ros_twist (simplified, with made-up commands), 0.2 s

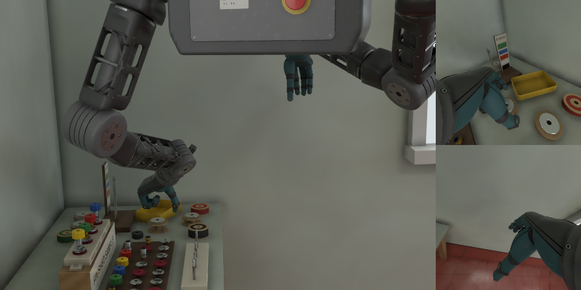R 525 74 367, 0 0 -100, 100 0 0, 96, tips 15 -12 123, 21 106 124, 4 106 125, -13 107 122. L 382 420 65, 42 -1 -91, -4 -100 -1, 45, tips 15 -5 122, 15 -87 123, 6 -43 74, -10 -40 66. Base. Camera -1081 -275 591, 92 33 -21, 33 -94 -3

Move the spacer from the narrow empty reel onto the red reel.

right_twist: {linear: {x: 0.000, y: 0.000, z: 0.000}, angular: {x: 0.00, y: 0.00, z: 0.00}}
right_gripper: {position: 0.096}
right_thumb: {thumb_x: 0.000, thumb_y: 0.000, thumb_z: 0.000}
right_index: {index_x: 0.000, index_y: 0.000, index_z: 0.000}
right_middle: {middle_x: 0.000, middle_y: 0.000, middle_z: 0.000}
right_ring: {ring_x: 0.000, ring_y: 0.000, ring_z: 0.000}
left_twist: {linear: {x: 0.058, y: -0.051, z: -0.010}, angular: {x: 0.07, y: 0.34, z: -0.23}}
left_gripper: {position: 0.031}
left_thumb: {thumb_x: 0.006, thumb_y: -0.042, thumb_z: -0.057}
left_index: {index_x: 0.004, index_y: 0.039, index_z: -0.047}
left_middle: {middle_x: 0.000, middle_y: 0.000, middle_z: 0.000}
left_ring: {ring_x: 0.000, ring_y: 0.000, ring_z: 0.000}
cmd_vel: {linear: {x: 0.000, y: 0.000}, angular: {z: 0.00}}
